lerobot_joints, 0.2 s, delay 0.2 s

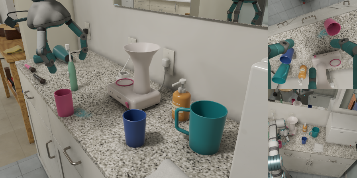R joints -64 -7 8 102 -6 69 -22, 312 387 245, 13 6 -99, 3 100 6, 103, tips 0 -62 179, 53 31 179, -53 31 179. Camera 661 -281 475, -16 89 -42, 99 17 -2
{"j1.pos": -64.2, "j2.pos": -6.6, "j3.pos": 8.5, "j4.pos": 102.4, "j5.pos": -5.7, "j6.pos": 69.5, "j7.pos": -22.3, "grip.pos": 56, "thumb_x.pos": 0.0, "thumb_y.pos": -61.7, "thumb_z.pos": 178.9, "index_x.pos": 53.1, "index_y.pos": 30.9, "index_z.pos": 178.7, "middle_x.pos": -52.8, "middle_y.pos": 30.8, "middle_z.pos": 178.7}

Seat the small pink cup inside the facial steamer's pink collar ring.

{"j1.pos": -72.6, "j2.pos": -3.2, "j3.pos": 12.5, "j4.pos": 104.0, "j5.pos": -8.1, "j6.pos": 59.7, "j7.pos": -11.8, "grip.pos": 56, "thumb_x.pos": 0.0, "thumb_y.pos": -61.6, "thumb_z.pos": 179.6, "index_x.pos": 53.4, "index_y.pos": 31.3, "index_z.pos": 178.8, "middle_x.pos": -53.2, "middle_y.pos": 31.2, "middle_z.pos": 178.7}
